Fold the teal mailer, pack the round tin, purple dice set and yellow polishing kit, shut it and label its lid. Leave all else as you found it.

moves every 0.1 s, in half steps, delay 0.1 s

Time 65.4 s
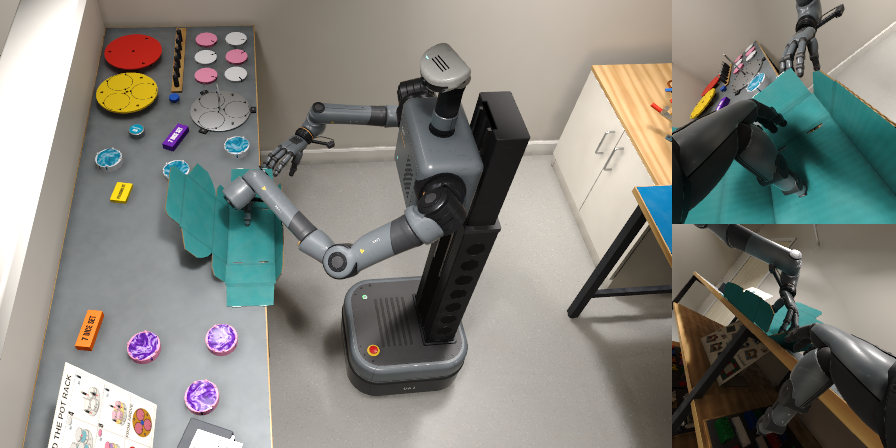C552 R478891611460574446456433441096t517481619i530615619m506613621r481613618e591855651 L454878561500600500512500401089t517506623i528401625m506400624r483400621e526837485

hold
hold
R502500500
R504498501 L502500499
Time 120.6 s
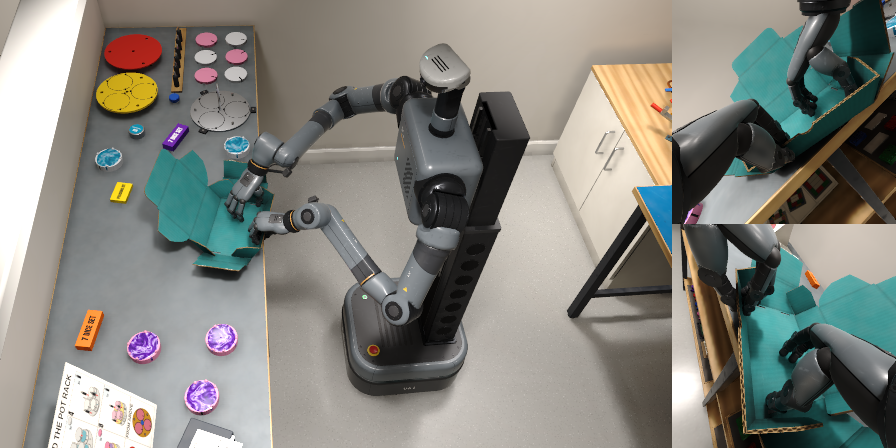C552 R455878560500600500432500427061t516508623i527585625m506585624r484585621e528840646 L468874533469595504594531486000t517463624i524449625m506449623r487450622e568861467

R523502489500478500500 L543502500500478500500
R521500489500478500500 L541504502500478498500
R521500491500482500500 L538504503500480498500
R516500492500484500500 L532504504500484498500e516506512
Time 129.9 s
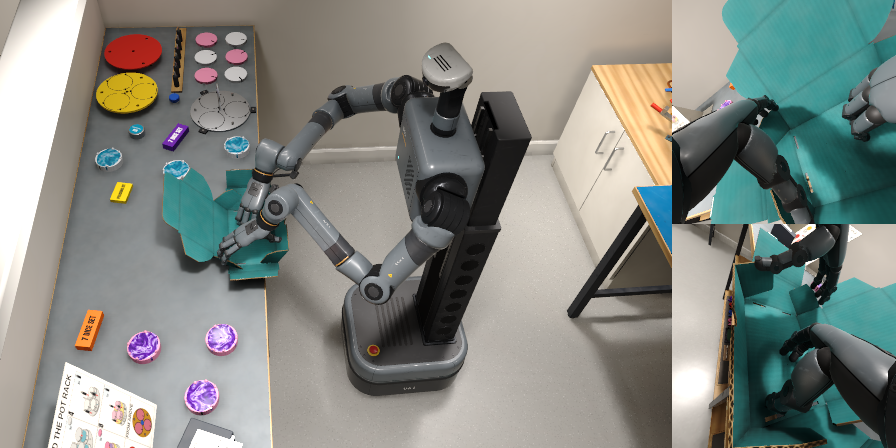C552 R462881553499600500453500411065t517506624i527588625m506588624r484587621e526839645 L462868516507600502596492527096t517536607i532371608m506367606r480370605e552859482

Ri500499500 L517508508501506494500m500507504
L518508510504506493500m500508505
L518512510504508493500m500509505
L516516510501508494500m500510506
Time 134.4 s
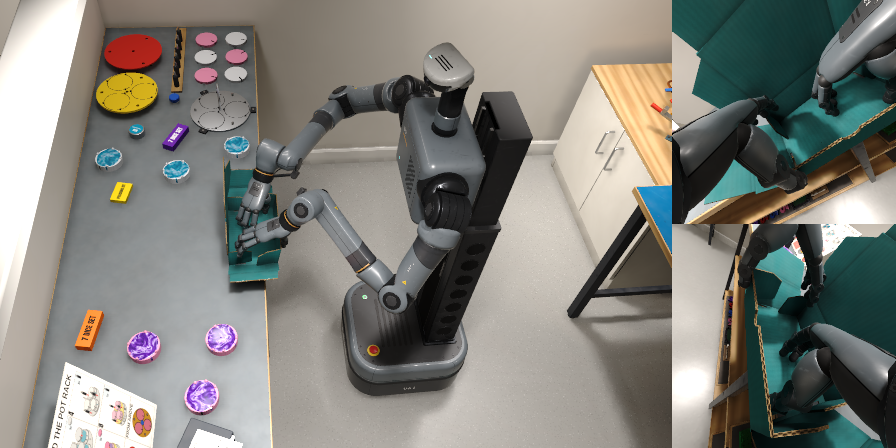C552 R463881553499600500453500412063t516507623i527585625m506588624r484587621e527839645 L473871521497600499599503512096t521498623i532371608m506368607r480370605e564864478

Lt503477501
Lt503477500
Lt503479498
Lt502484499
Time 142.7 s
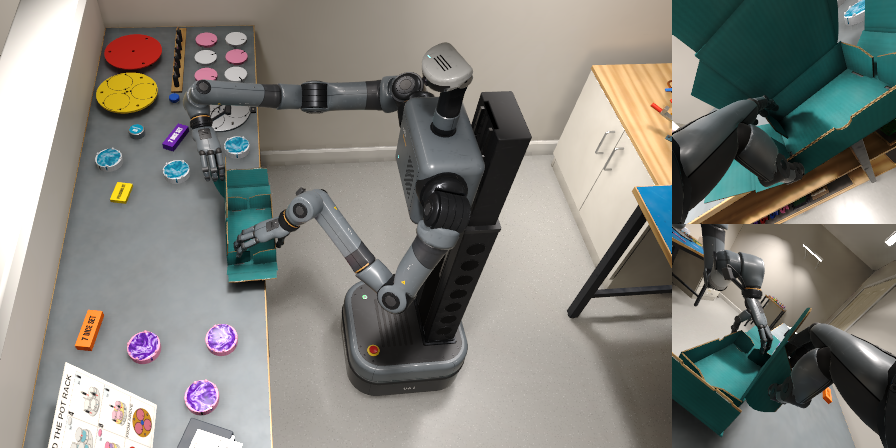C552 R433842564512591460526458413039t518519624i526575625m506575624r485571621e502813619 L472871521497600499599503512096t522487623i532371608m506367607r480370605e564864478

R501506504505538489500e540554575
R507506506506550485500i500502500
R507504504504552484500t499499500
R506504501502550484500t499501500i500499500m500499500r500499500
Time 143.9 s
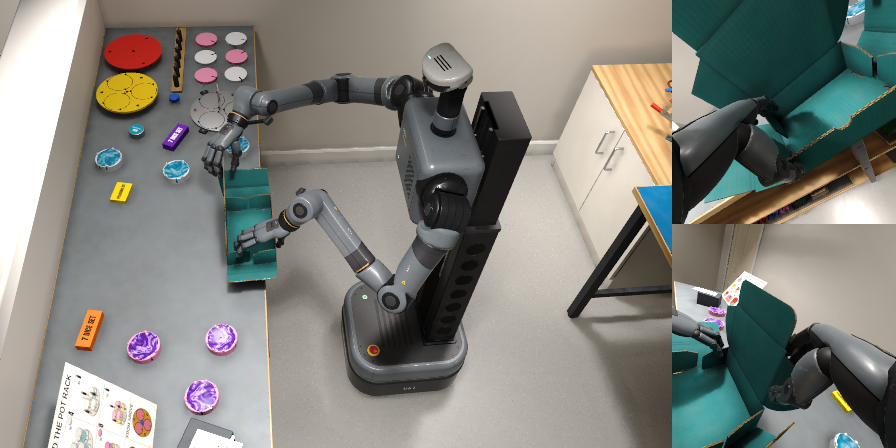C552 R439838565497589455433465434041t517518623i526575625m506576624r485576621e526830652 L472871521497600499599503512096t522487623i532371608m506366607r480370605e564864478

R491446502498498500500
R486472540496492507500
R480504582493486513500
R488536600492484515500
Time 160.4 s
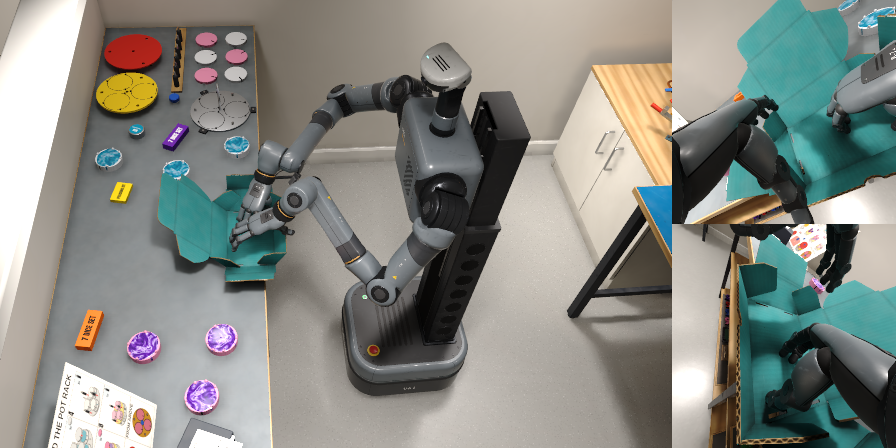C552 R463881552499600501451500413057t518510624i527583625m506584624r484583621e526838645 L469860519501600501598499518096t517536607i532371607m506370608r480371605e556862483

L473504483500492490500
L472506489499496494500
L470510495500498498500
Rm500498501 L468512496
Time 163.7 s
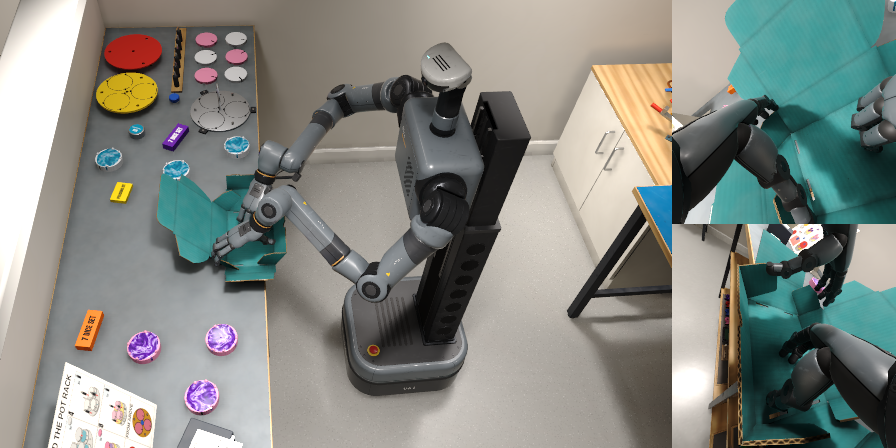C552 R463881552499600501450500413057t516510624i527583625m506583625r484583621e526838645 L457868514507600502597492524096t517535607i532371607m506370609r480371605e549858483

Rt502501500 L512506503
L516504504501504496500
L518502504m500504502
L519502505501504494500
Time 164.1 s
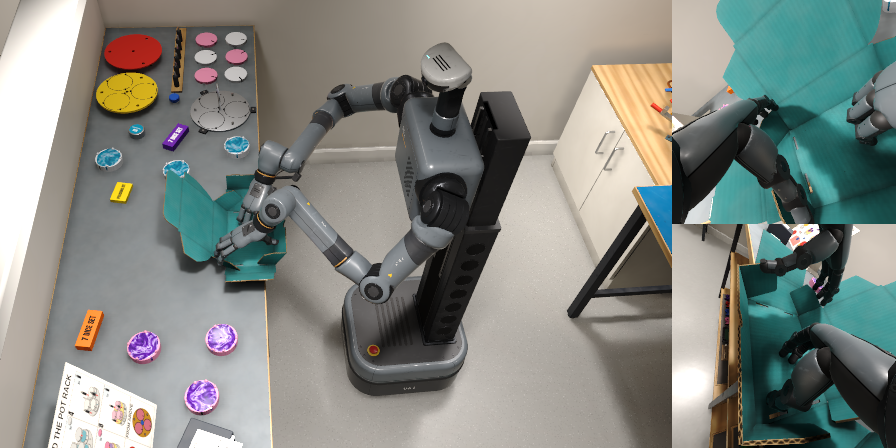C552 R463881552499600501450500413057t516510624i527583625m506583625r484583621e526838645 L459868515507600502597492522096t517535607i532371607m506368607r480371605e551859483

Rm500500501 L519504505501506494500m500505503
Ri500500501m500500501 L519506505501508496500m500505503
Rm499500500 L519508507501508496500m500506503
L519510509501506496500m500506504
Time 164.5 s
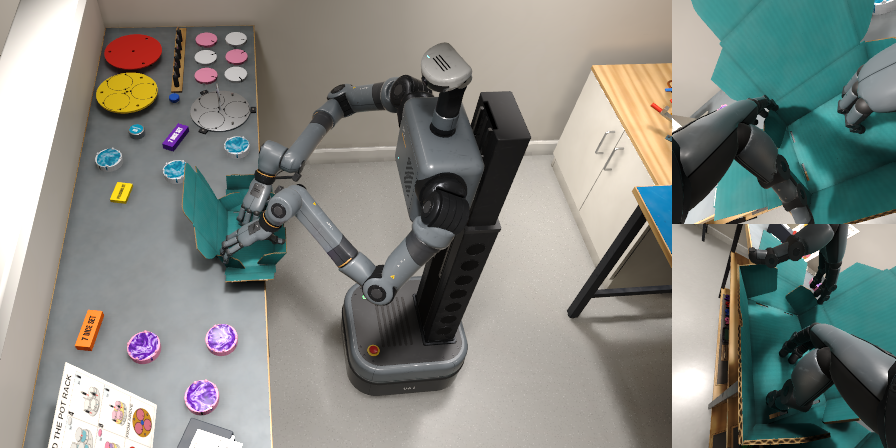C552 R463881552498600501450500413057t517510623i527583625m506583625r484583621e526838645 L464867515508600502598492518096t517535607i532371607m506368607r480371605e554860482

L517510508499506496500m500506504
L515514508m500506504
L513516507501504494500
Ri500500499 L510518509502508492500
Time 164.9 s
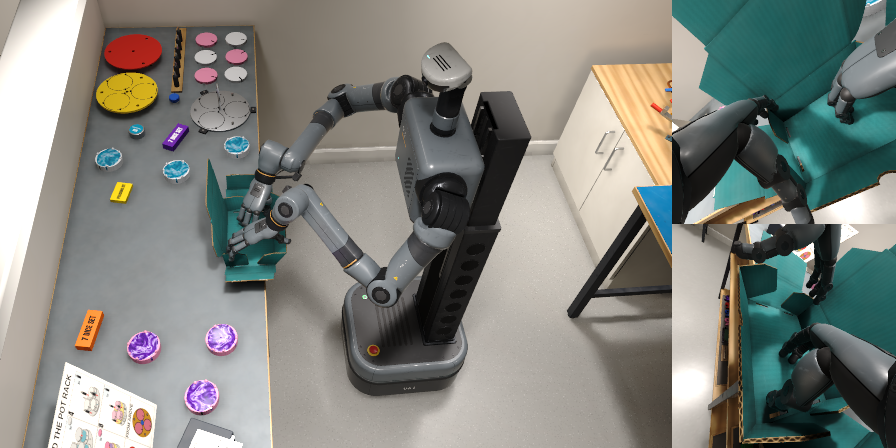C552 R463881552498600500450499413056t517510623i527583625m506583625r484583621e527838646 L468867517507600501599493515096t517535607i532371607m506370608r480371605e557862482

L508522508502510492500m500505504
L507526506501508494500
L507532504501506496500
Ri500499500 L507536504500504498500
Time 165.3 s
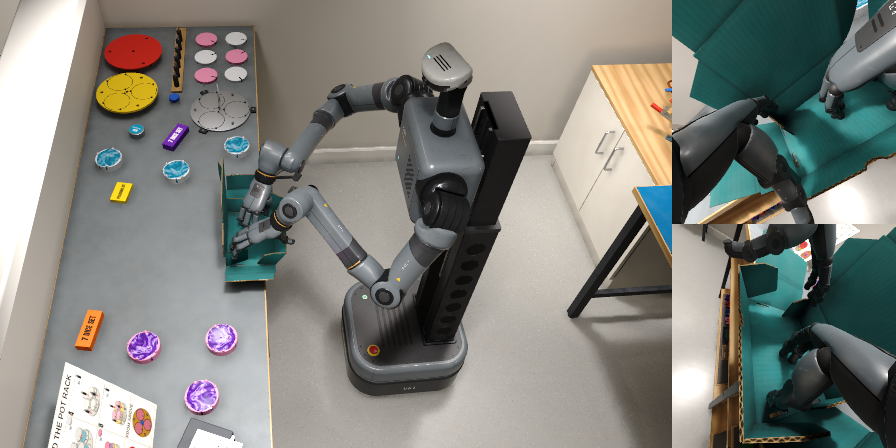C552 R463881552499600501450500413056t516511623i527584624m506583624r484583621e526838645 L470868518506600501599494510096t517535607i532371607m506368607r480371605e559862481

L507536504500502498500m500510506
L504532501m500512507
Rm500501500 Lm500514508
Rt503500500i500498500 Lm500515509
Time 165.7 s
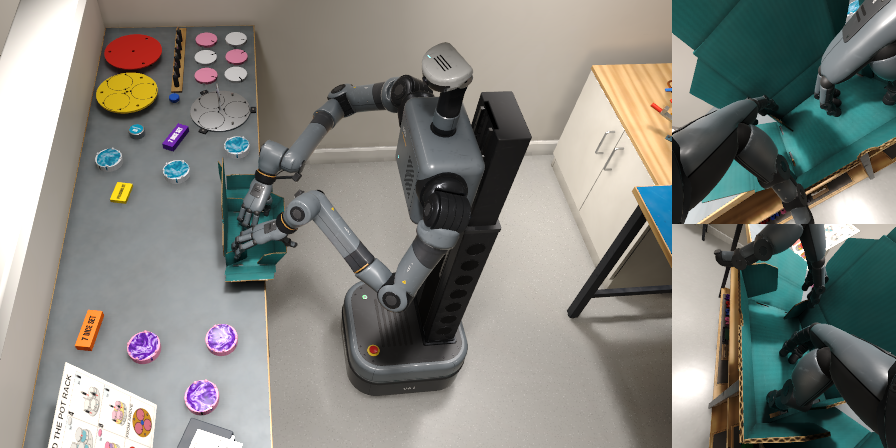C552 R463881552499600501450500413056t516511623i527584624m506583624r484583621e526838645 L472871519499600500600501509096t517535607i532371607m506364605r480371605e564864479

Rt503499501 Lm500516509
Lm500518510
Ri500498501 Lm500519510
Lm500519510
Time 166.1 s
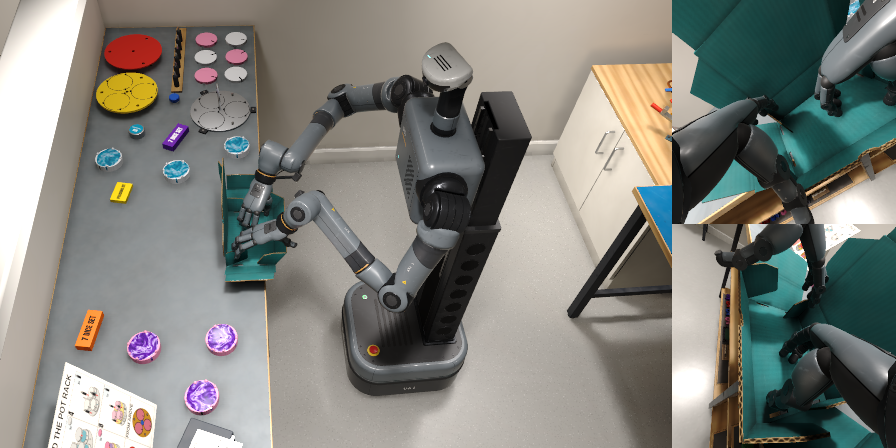C552 R463881552499600501450500413056t517511624i527583624m506584624r484583621e526838645 L471871519499600500600501509096t517535607i532371607m506366605r480371605e564864479

Lm500519510
Lm500519510
R501524502
hold
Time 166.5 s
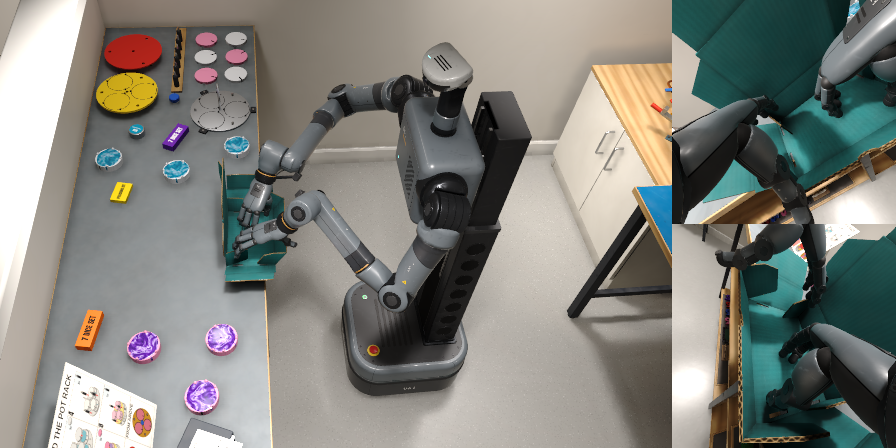C552 R464881552499600501450500413056t517511624i527583625m506584624r484583621e526838645 L471870519498600500600502508096t517535607i532371607m506369607r480371605e564864479

Lm500517509
Rt503498500
Ri500500499
hold
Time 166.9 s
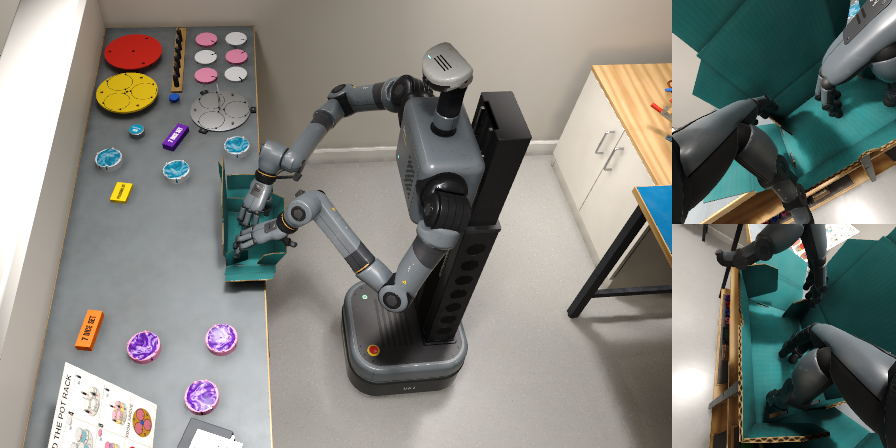C552 R464881552499600501450500413056t517511624i527583625m506584624r484583621e526838645 L471870519498600499600502508096t517535607i532371607m506371608r480371605e564864479

Lm500516509
hold
Rm500499500
hold
Lm500515508
Rt503497500i500500501
Rm500499501
Lt500498503
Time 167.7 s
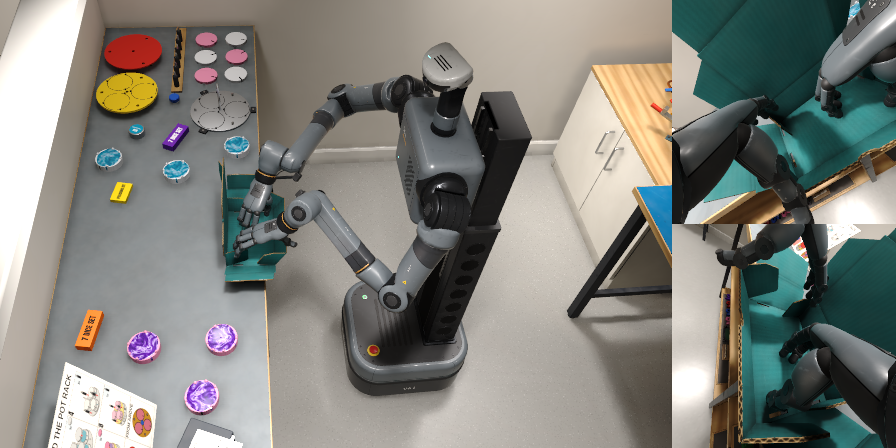C552 R464881552499600501450500413056t517510623i527583625m506583624r484583621e526838645 L471870519498600499600503508096t517535607i532371607m506371609r480371605e564864479

Lt501494507
Ri500501500 Lt502485511
Lt502486509
Lt502481509
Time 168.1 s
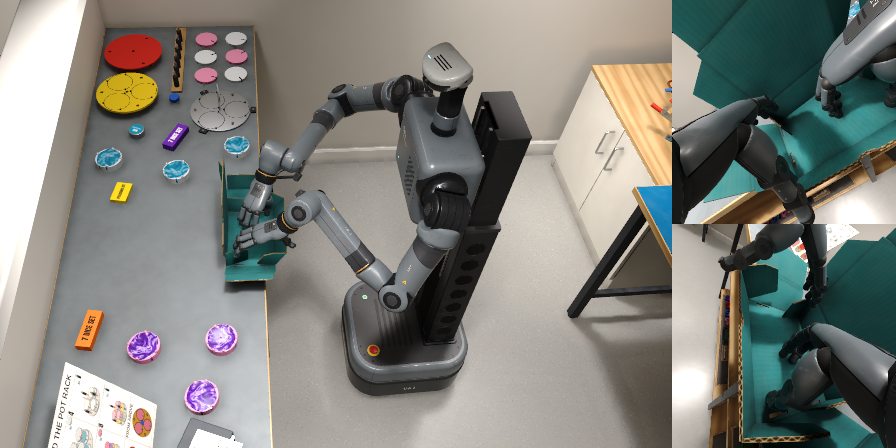C552 R464881552498600500451499413057t517510623i527582625m506583625r484583621e527838646 L471870519498600499600503508096t518525616i532371607m506371609r480371605e564864479

Rm500501500 Lt502478508
Ri500502500 Lt503472508
Lt503474505
Rt502498501
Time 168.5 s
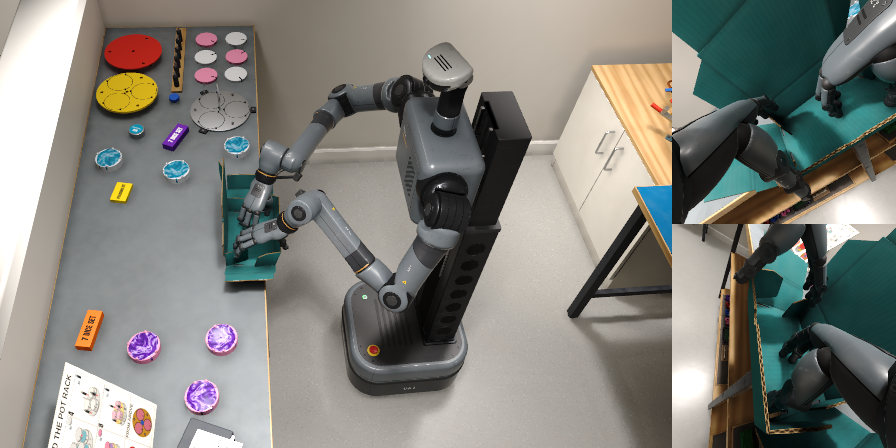C552 R464881552498600500450499413057t517510623i527583625m506583625r484583621e527838646 L472870519498600499600502508096t520506624i532371607m506370609r480371605e564864479

hold
hold
Rm500500499
hold
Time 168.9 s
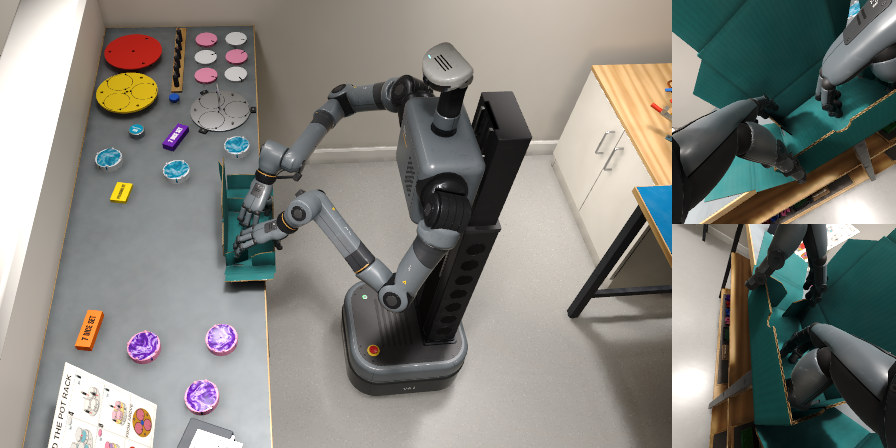C552 R464881552499600501450500413056t517511624i527583625m506584625r484583621e526838645 L472870519498600500600502508096t522492626i532371607m506370609r480371605e564864479

hold
Rm500500501 L498528501503500480500
Rm500500501 L498526501504500476500
Rt501497500 L496524499504500476500
L496526499501500478500t501496500
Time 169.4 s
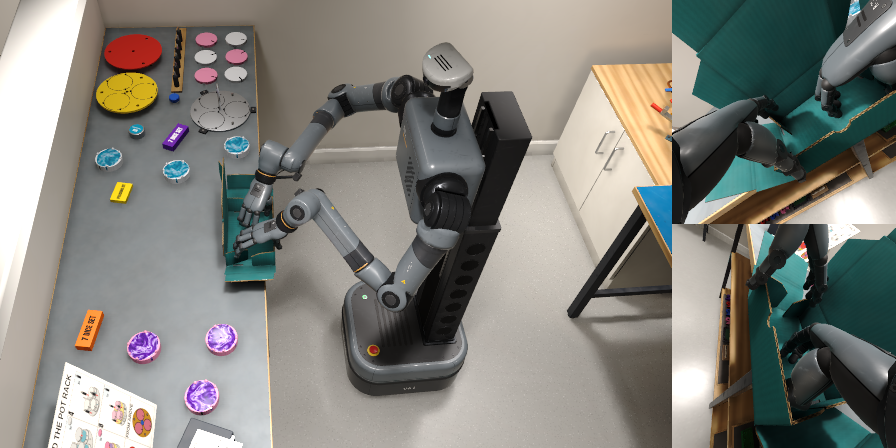C552 R464881552499600501451500413056t517511624i527583625m506584625r484583621e526838645 L472869519500600500600500508096t522491626i532371607m506370609r480371605e563864480

L498528500t501492501
Lt501490501
Rt501497500 L498530500504502482500t501489501
L498530500
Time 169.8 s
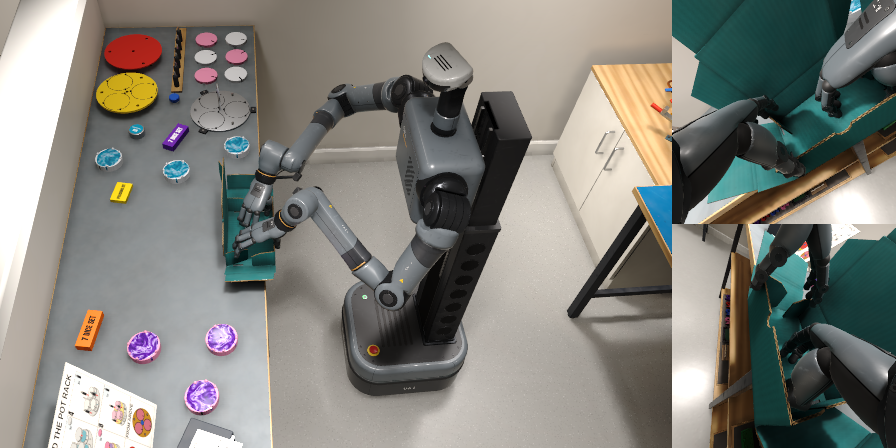C552 R464881552499600501450500413057t517510624i527583625m506584625r484583621e526838645 L472869519503600499600497509096t523486627i532371607m506370609r480371605e562863480

hold
L498530500502500482500
Ri500502500 Lt499504499
hold
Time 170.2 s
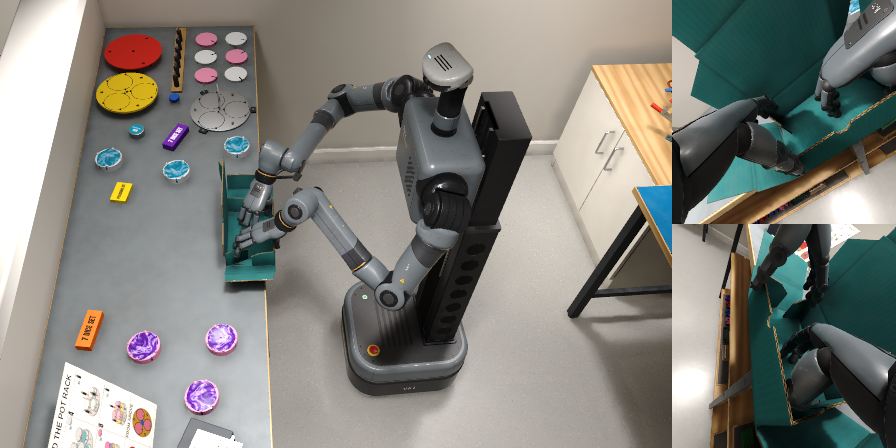C552 R464881552499600501450500413057t517510624i527583625m506583625r484583621e526838645 L472869519503600500600497508096t523484628i532371607m506369609r480371605e562863480

hold
Ri500502500
Rt501497500 Lt500501499
Ri500503500 Lt500501499
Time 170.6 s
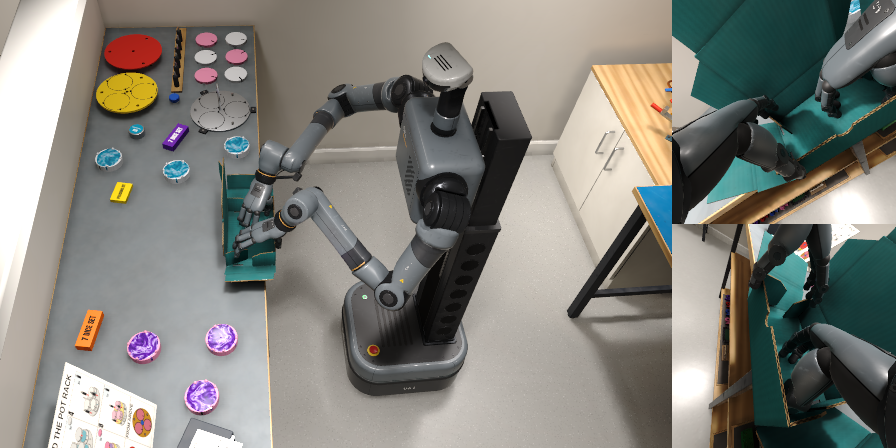C552 R464881552499600501450500413057t517510624i527583625m506583625r484583621e526838645 L472869519503600500600497508096t522489627i532371607m506370609r480371605e562863480

Ri500503500 Lt500502499
Ri500503499
Rt501497500
Ri500500499
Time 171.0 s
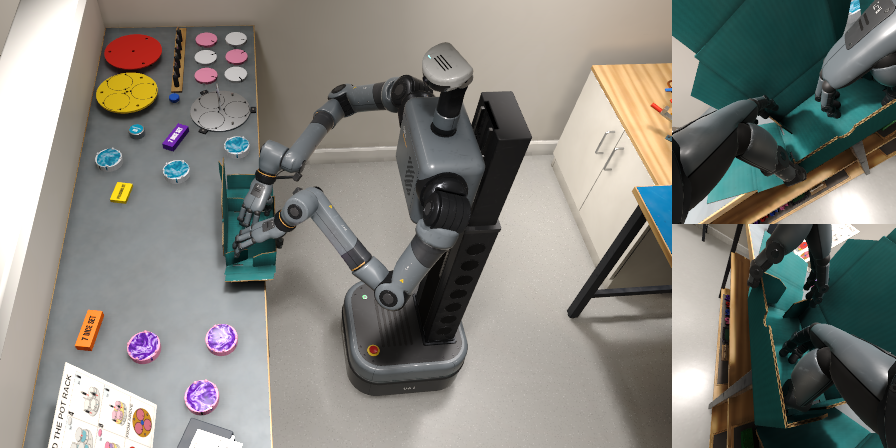C552 R464881552499600501450500413058t517510623i527585625m506583625r484583621e526838645 L472869519503600500600497508096t522492625i532371607m506370609r480371605e562863480

Ri500498501
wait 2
L498532500502500484500
L496534499501500486500
Ri500498500 L496534499503500488500
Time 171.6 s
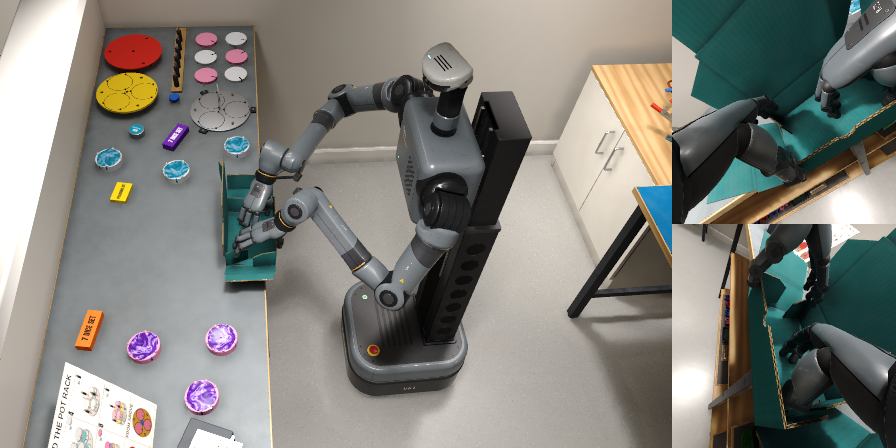C552 R464881552498600500450500413058t517510623i527584625m506583625r484583621e527838645 L471869519502600500600498508096t522493625i532371607m506370609r480371605e562863480

L496534499503500488500
hold
Rt501498501
hold
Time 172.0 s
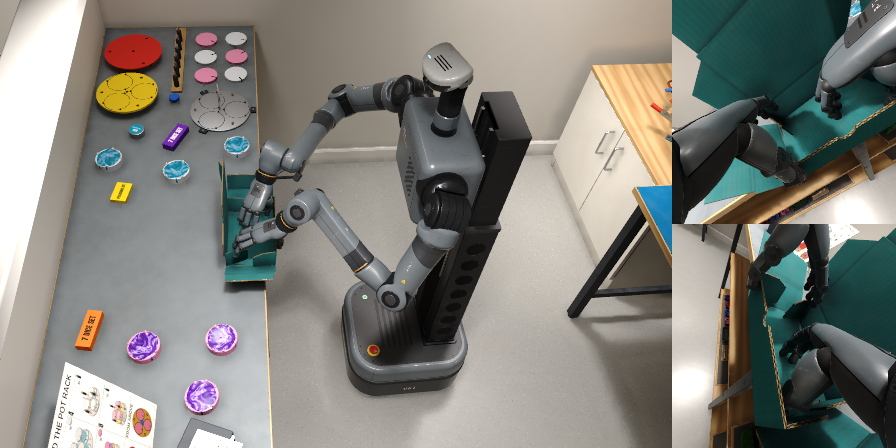C552 R464881552498600500450500413058t517510623i527584625m506583625r484583621e527838645 L471870519499600500600501509096t522493625i532371607m506371609r480371605e563864480

Ri500497500
Lt499510499
Lt499511498
Rt501498500
hold
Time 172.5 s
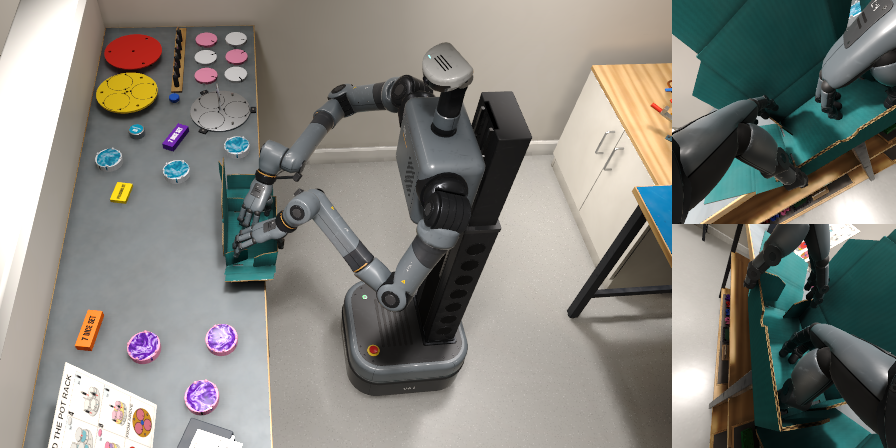C552 R464881552499600501450500413057t517510624i527583625m506583625r484583621e526838645 L471870519499600500600501509096t521500624i532371607m506371609r480371605e563864480

hold
hold
Rm500501500
Lt500501499
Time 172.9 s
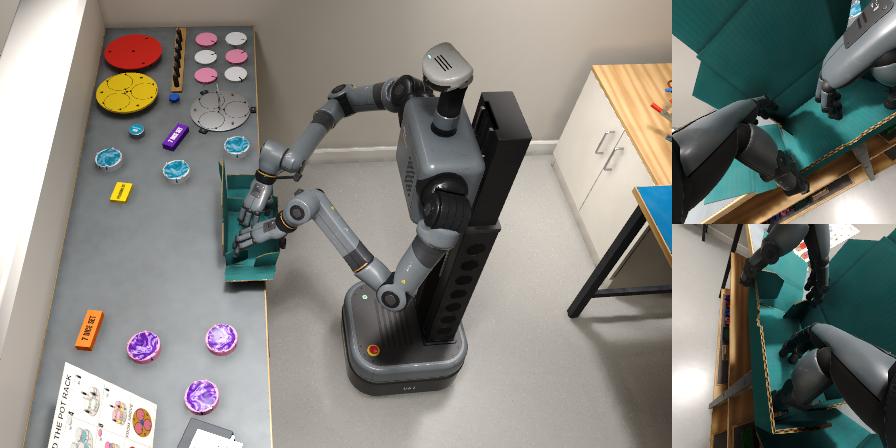C552 R464881552499600501450500413057t516510624i527583625m506583625r484583621e526838645 L471870519499600500600501509096t520507624i532371607m506372609r480371605e563864480

hold
hold
Rt502498500 Lt499509498
Lt499506500
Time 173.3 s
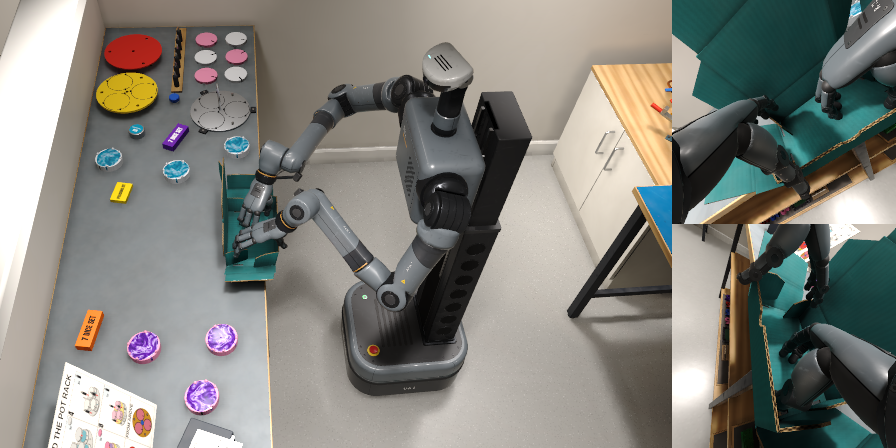C552 R464881552499600501450500413057t516510624i527583625m506584625r484583621e526838645 L471870519499600500600501509096t520508622i532371607m506371609r480371605e563864480

hold
hold
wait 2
Lt500502500
Rt502499500 Lt500503500
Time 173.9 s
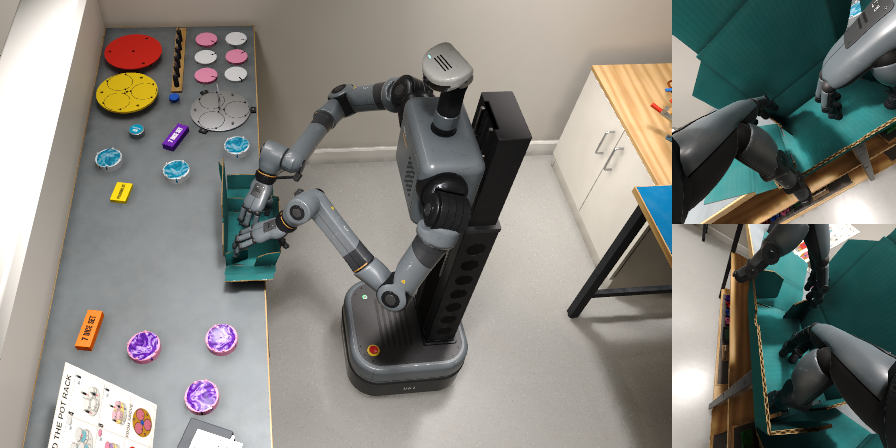C552 R464881552499600501450500413057t517510623i527583625m506584625r484583621e526838645 L471870519499600500600501509096t519514621i532371607m506372609r480371605e563864480

hold
Ri500498499
hold
hold
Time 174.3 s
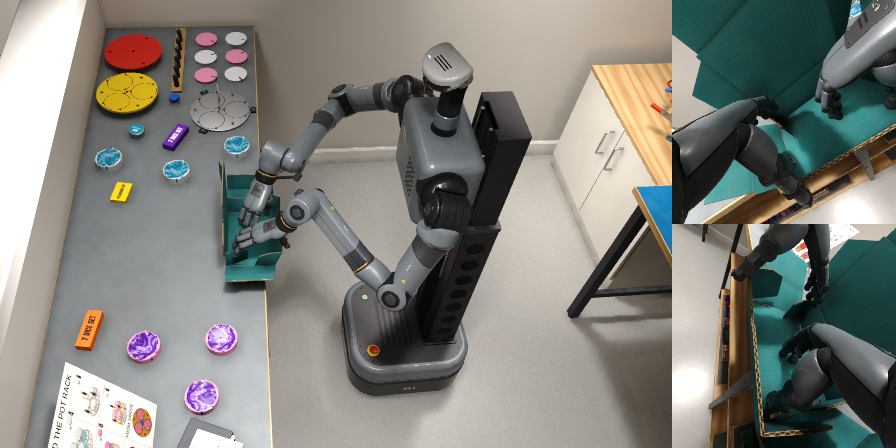C552 R464881552499600501450500413057t517510623i527582624m506584624r484583621e527838645 L471870519499600500600501509096t519517621i532371607m506372609r480371605e563864480

Rt502499501i500501501m500499500 L497528497503502478500
Ri500502501 L497526497502502474500
L496526499
Ri500502500 L498530500503500480500
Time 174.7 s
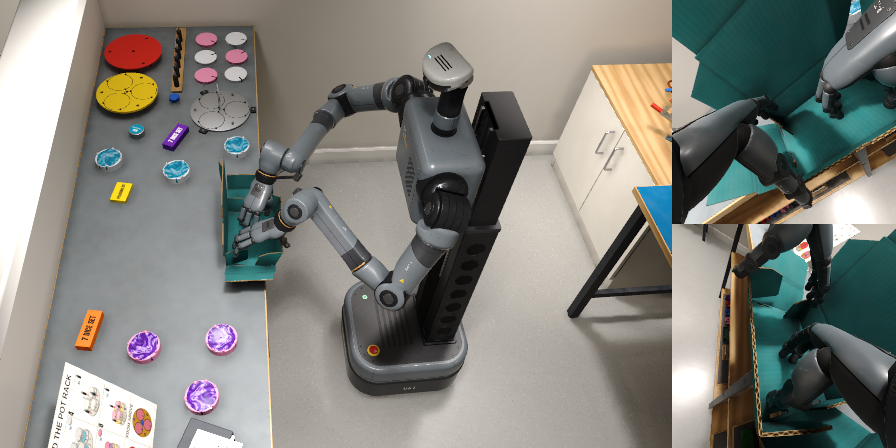C552 R464881552499600501450500413056t517511624i527582625m506583624r484583621e526838645 L471869519502600500600498508096t519517621i532371607m506372610r480371605e562863480

hold
Rt502498500i500502500
Ri500503500
Lt499501500
hold
Rt502497500
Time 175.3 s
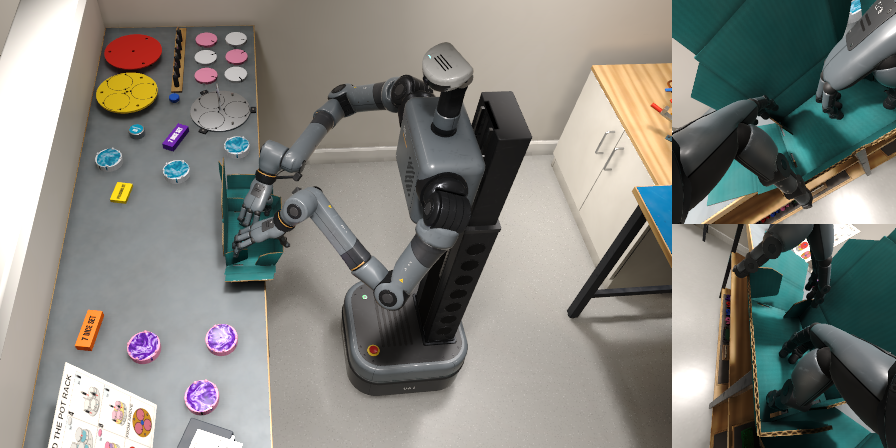C552 R464881552499600501450500413056t517511623i527582624m506583624r484583621e526838645 L471869519502600500600498508096t519517620i532371607m506372610r480371605e561863480

Rt502497501i500503501 Lt500501500
Ri500504501
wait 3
Ri500504499
hold
Rt503496500
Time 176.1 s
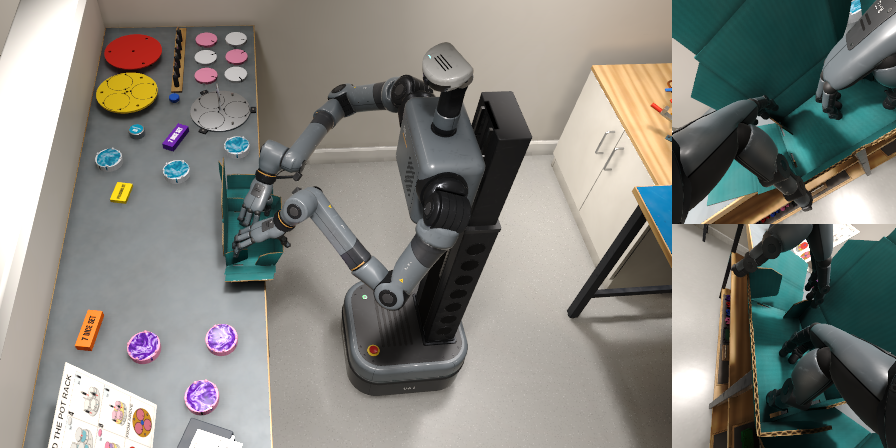C552 R464881552499600501451500413057t517511624i527585625m506583624r484583621e526838645 L471869519502600500600498508096t519518620i532371607m506372610r480371605e561863480

Ri500498500
Rt502498500i500499500
R500518502t501501500i500497500
R500496502t501500500i500498500r500501500
R500464502498502500500t501498500i500499500m500502500r500502500
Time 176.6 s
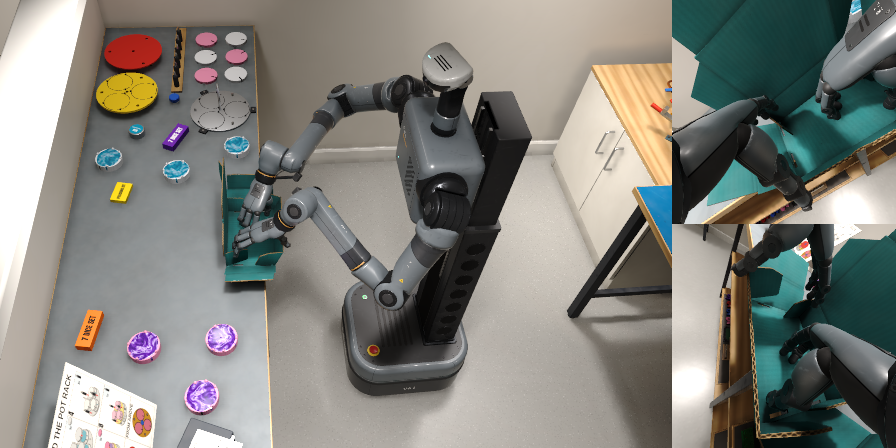C552 R464881552499600501450501413057t517511624i527585624m506583624r484583621e526838645 L471869519502600500600498508096t519518620i532371607m506372610r480371605e561863480

R499422498495508503500t500497500i500501500m500503500r500503500
R508402494495514505500
R527408500492516506500
R546428515493514504500
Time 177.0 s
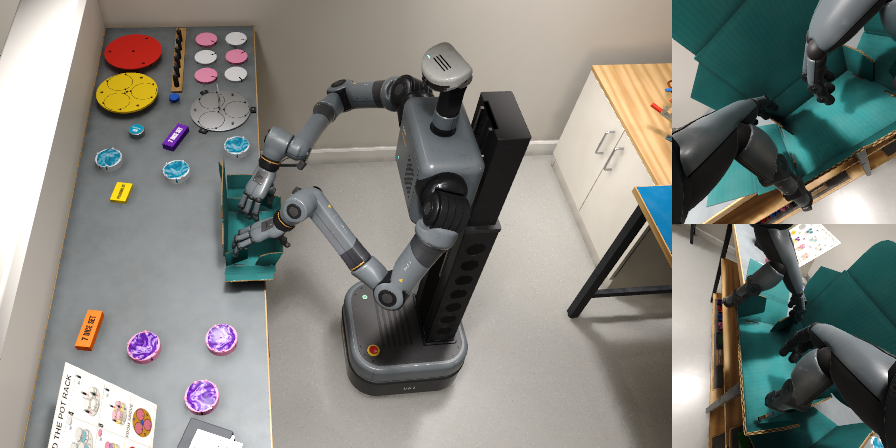C552 R466863551496600498444496417061t517508624i527585624m506586624r484586621e526835648 L471869519502600500600498508096t519518620i532371607m506373610r480371605e561863480

R551456535495510503500
R547482544498508501500
R541526518495512503500
R531562481493518504500
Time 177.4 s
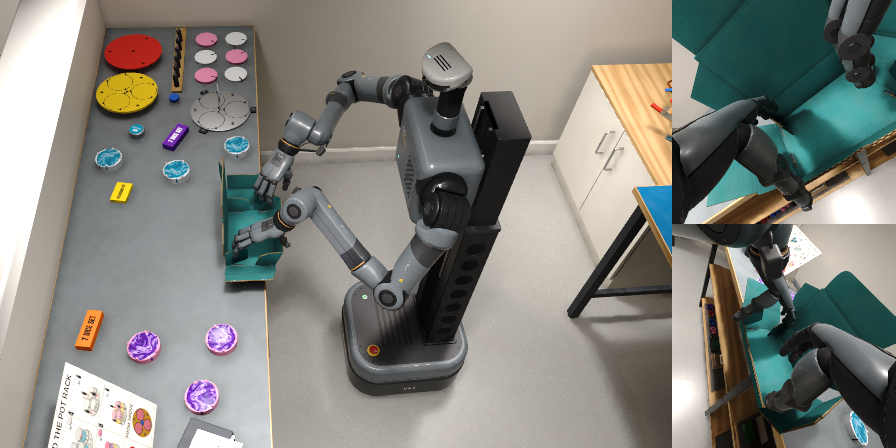C552 R478855558492600494438491422062t517508624i527585624m506586624r484586621e533833657 L471869519502600500600498508096t519518620i532371607m506372610r480371605e561863480

R506572458490526508500
R482560457487530509500
R472534471493520504500
R468510486500508498500
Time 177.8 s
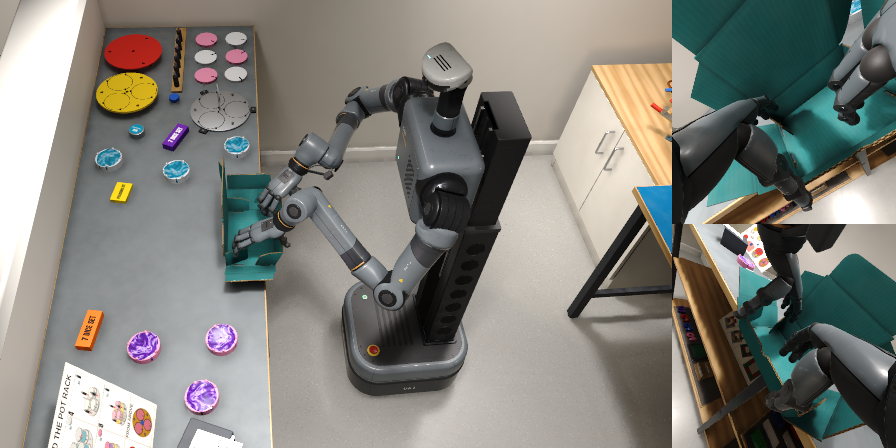C552 R479868551485598489425481436062t517508624i527585624m506586624r484586621e541845652 L471869519502600500600498508096t519518620i532371607m506373610r480371605e561863480

R465500494508502492500
R466500494512500486500
R468502494512498484500
R472502495512500486500
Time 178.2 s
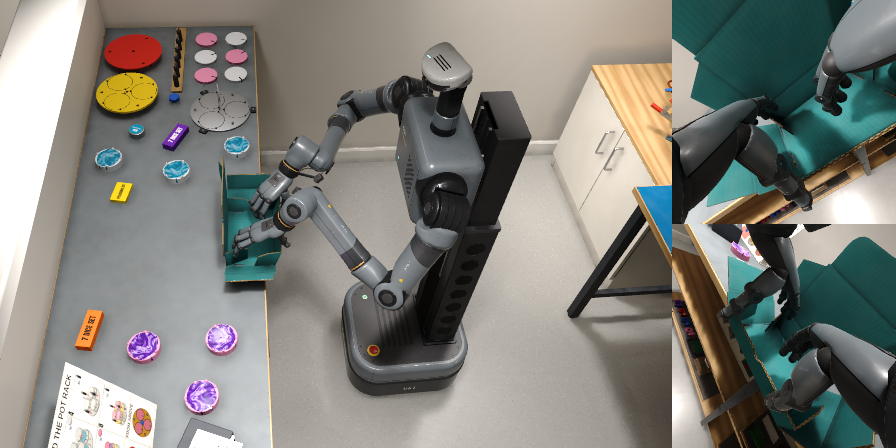C552 R473868550492600495423490437062t517507624i527585624m506586624r484586621e535845647 L471869519502600500600498508096t519518620i532371607m506372610r480371605e561863480

R482502498
R490502498t499501499
R494502499
Rt499502500
Rt499502500
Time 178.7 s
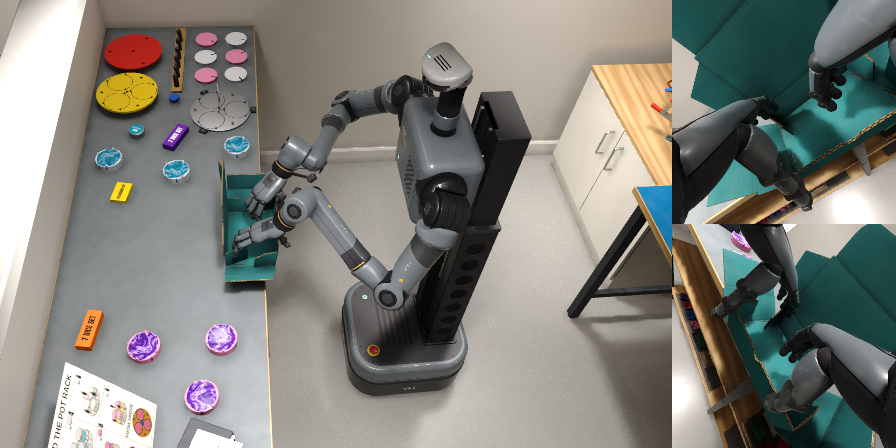C552 R471867549496600498423496437063t517506623i527585624m506586624r484586621e530843644 L471869519502600500600498508096t519518620i532371607m506372610r480371605e561863480

R490502498
R486502499t499502500
R482504498
R484504498500500498500t499503500
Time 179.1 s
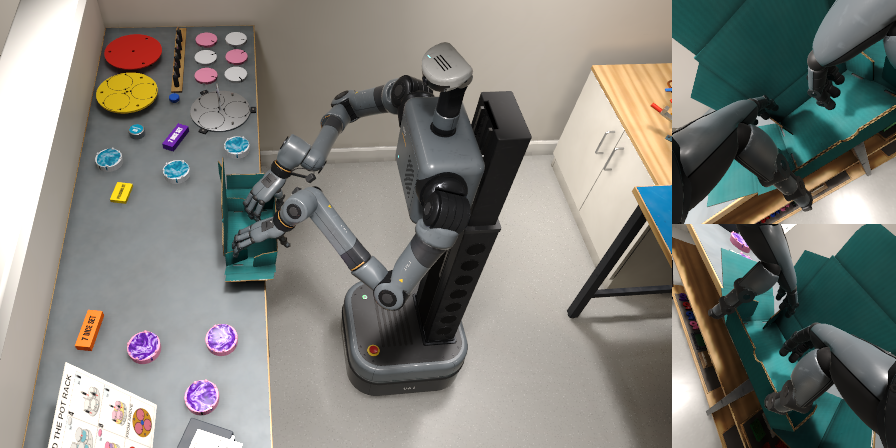C552 R470867549496600498423496437063t517506623i527585624m506586624r484586621e530843644 L471869519502600500600498508096t519518620i532371607m506372610r480371605e561863480

R488504499
R492504498
Rt499504501
hold
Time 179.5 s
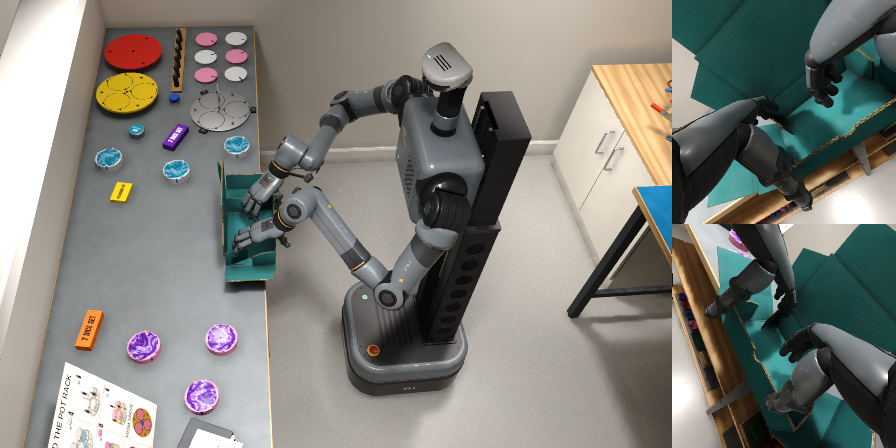C552 R468867549496600499423496437063t517506623i527585624m506586624r484586621e529842643 L471869519502600500600498508096t519518620i532371607m506372610r480371605e561863480

Lt501493503
Lt501489503
Lt501489503
Lt501495501
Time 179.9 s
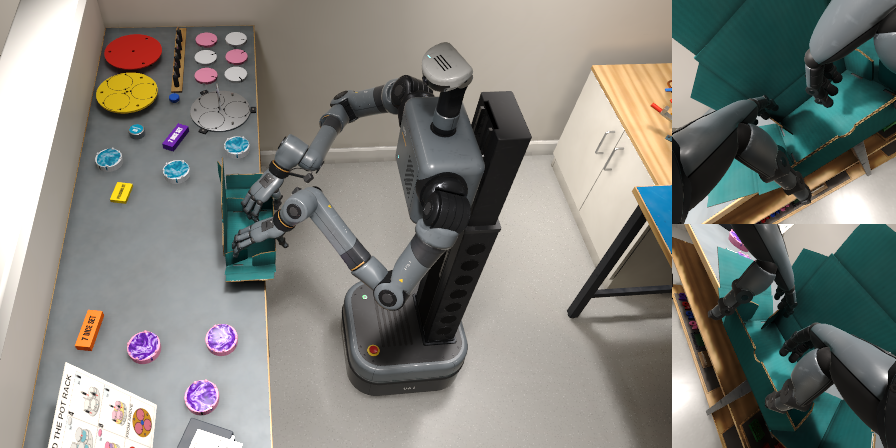C552 R469867549496600499423496437062t516507624i527585624m506586624r484586621e529842643 L471869519502600500600498508096t519511622i532371607m506372610r480371605e561863480

Lt500502500
hold
hold
Rt500504499 Lt501496501
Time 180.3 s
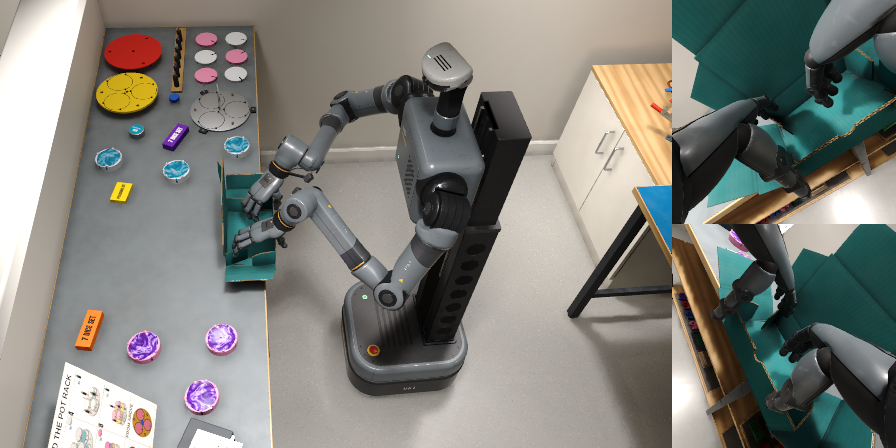C552 R469867549496600499423496437062t516507624i527585624m506586624r484586621e529842643 L471869519502600500600498508096t520510623i532371607m506372610r480371605e561863480

Lt501494501
Lt501495501
Lt500502500
hold
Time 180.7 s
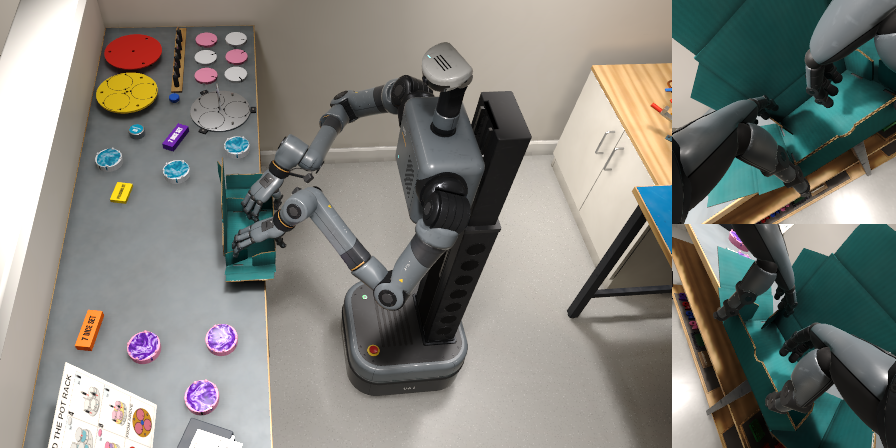C552 R469867549496600499423496437062t516508623i527585624m506586624r484586621e529842643 L471869519502600500600498508096t520506624i532371607m506372610r480371605e561863480

hold
Lt499509497
Lt500498500
Rt500504500
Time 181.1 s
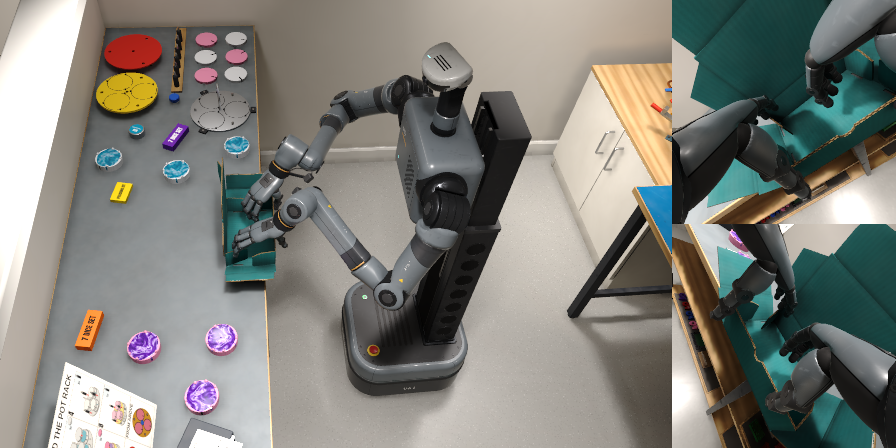C552 R469867549496600499423496437062t516508623i527585624m506586624r484586621e529842643 L471869519502600500600498508096t520512622i532371607m506372610r480371605e561863480

Rt500504500 Lt500496501
Rt501504501 Lt499503499
hold
Lt500503499
